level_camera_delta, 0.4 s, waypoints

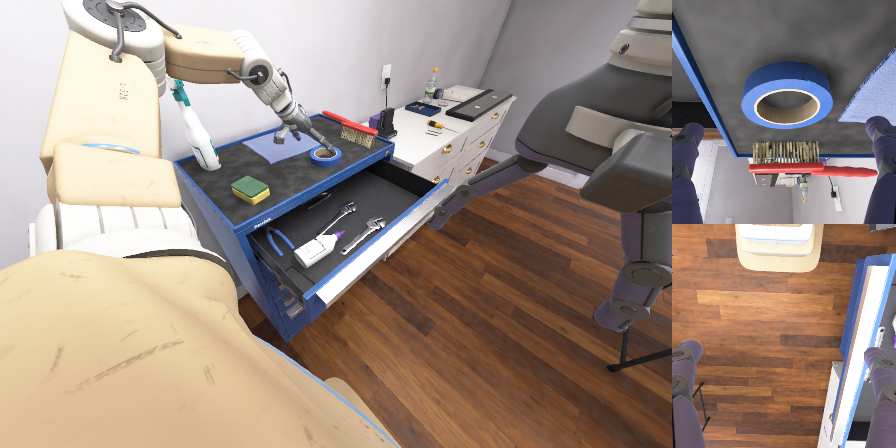R 163 170 125, 0 100 0, -70 0 72, 126, tips 0 -74 146, 0 74 147. L -70 326 691, 36 81 46, -78 0 62, 126, tips 0 74 146, 0 -74 147. Camera 550, 0 71 71, 100 0 0

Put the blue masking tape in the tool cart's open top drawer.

R500500500500500500500 L526545531502483497500i500500500
